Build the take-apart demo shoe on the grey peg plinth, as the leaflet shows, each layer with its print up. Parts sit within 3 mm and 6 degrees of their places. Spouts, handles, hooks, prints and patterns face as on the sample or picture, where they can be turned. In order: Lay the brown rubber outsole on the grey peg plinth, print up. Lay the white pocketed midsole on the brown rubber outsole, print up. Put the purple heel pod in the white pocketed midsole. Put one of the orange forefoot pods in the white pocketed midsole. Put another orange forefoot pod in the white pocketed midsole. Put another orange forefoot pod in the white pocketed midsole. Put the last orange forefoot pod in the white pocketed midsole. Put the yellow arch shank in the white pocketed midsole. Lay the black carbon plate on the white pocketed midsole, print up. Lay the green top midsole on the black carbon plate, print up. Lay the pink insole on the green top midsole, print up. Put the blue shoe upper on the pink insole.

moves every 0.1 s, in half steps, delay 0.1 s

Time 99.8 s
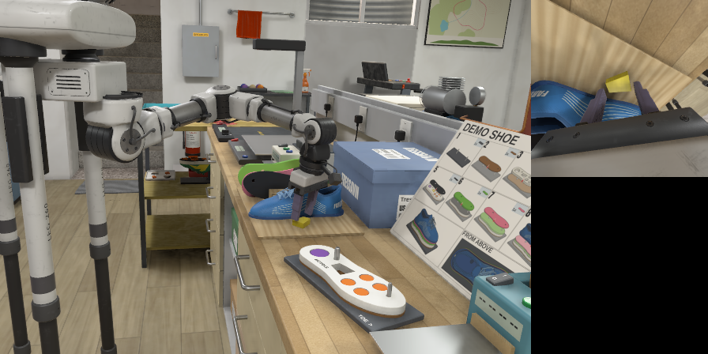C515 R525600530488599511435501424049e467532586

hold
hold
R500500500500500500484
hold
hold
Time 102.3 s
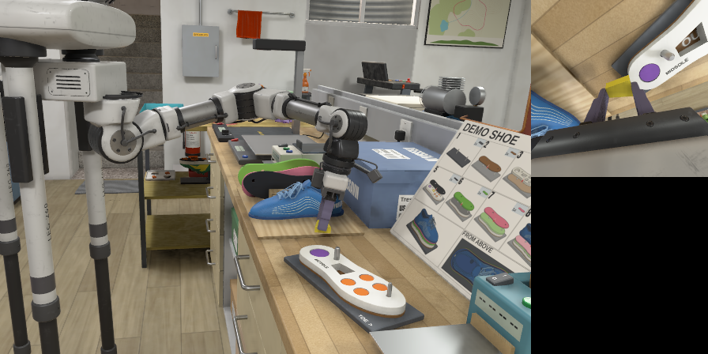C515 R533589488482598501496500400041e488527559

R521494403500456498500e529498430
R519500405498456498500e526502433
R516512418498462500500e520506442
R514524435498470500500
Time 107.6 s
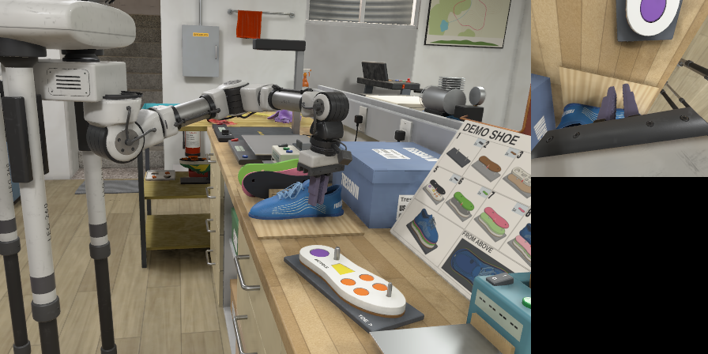C515 R531582509493600507418499443013e476527575

R489490570498556500500
R489490570498556498500
R489492568498556500500
R489492570498556500500e453508537
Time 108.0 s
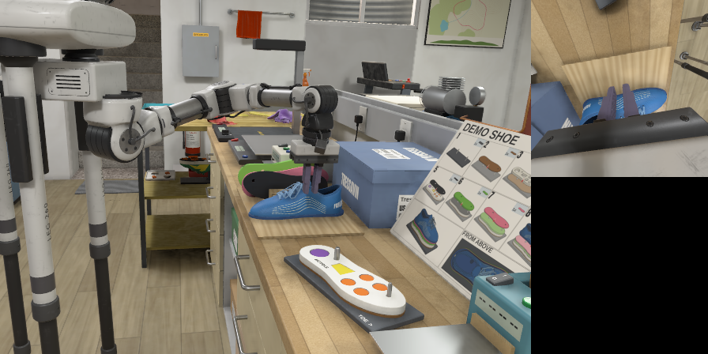C515 R528580524497600507402498481013e467529585

R487492571498556500500
R487492569498556500500
R489492568498556500500e455510529
R489494568498556502500e449488526
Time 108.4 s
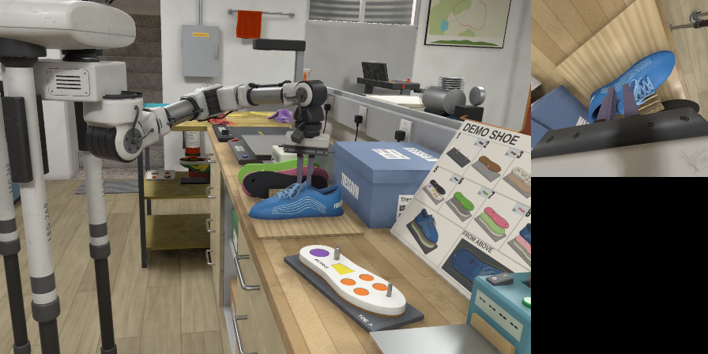C515 R526578539499600506402498522013e457532593

R487494571500554502500e450480522
R487494569498554502500e453492521
R487494569498556502500e457506520
R489494570498556502500e463510517
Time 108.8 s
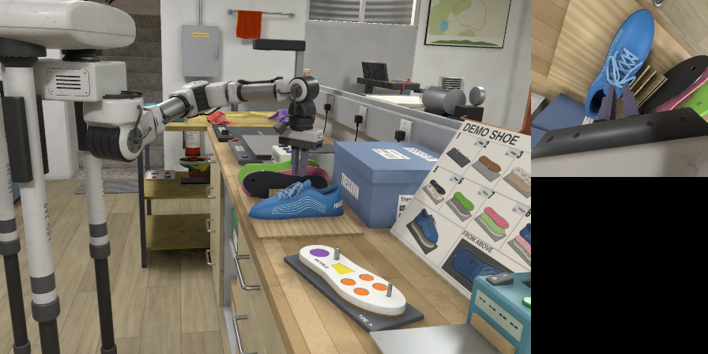C515 R524577554500600505419497558013e446530598

R489494570500556502500
R487492569500556502500e464508514
R487494567501556504500e465482508
R488498564501552504500e466478506
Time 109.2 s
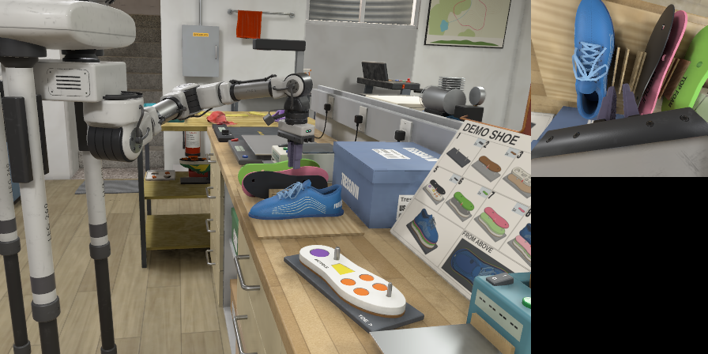C515 R521575569500600504449497586013e438532602

R492502553500544502500e475494506
R495506540500532502500
R496510526500520502500
R497510513500510500500
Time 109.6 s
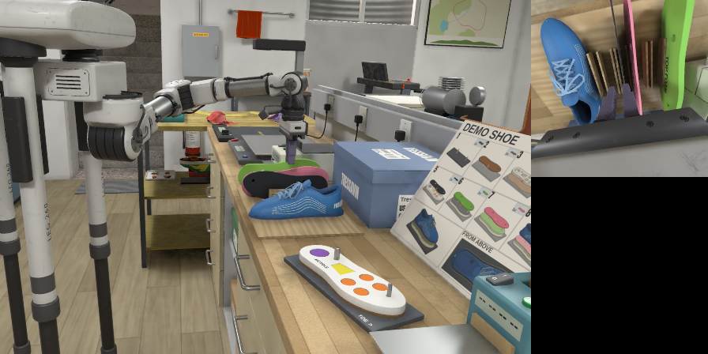C515 R519576581500600504479496598013e433530603

R499508504
hold
hold
hold
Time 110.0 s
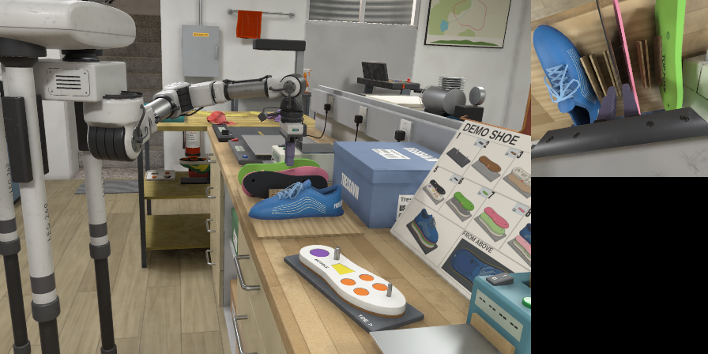C515 R519577582500600504484496599013e432532604

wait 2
R500506500498500500500
R500514500496500501500
R500530502494500499500
R500544502
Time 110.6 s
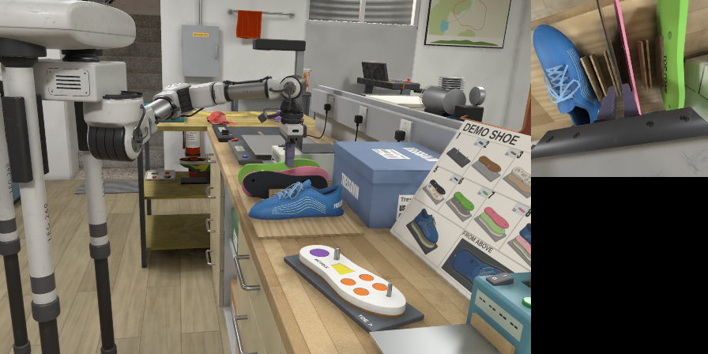C515 R519579582499600502483497599013e432533604

R500554502498500498500e495528505
R500554500e495520503
R500540500498500500500
R500522500
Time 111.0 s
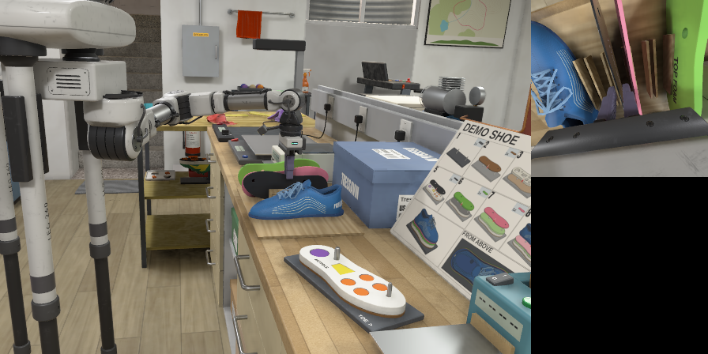C515 R519589582500600500483500599013e431538605

R500508502
hold
R500500500
R500500500500500500487
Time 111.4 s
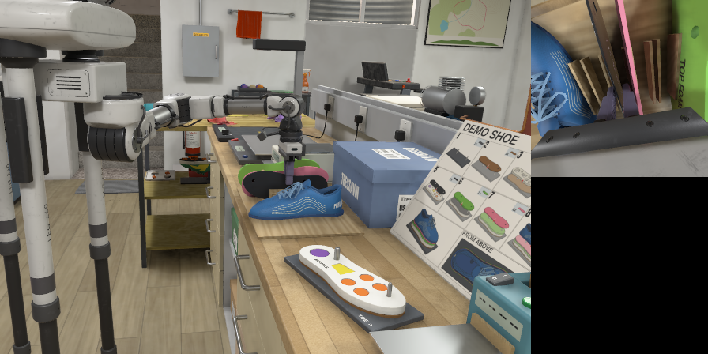C515 R519592583500600499483501599013e431540605

hold
hold
hold
hold
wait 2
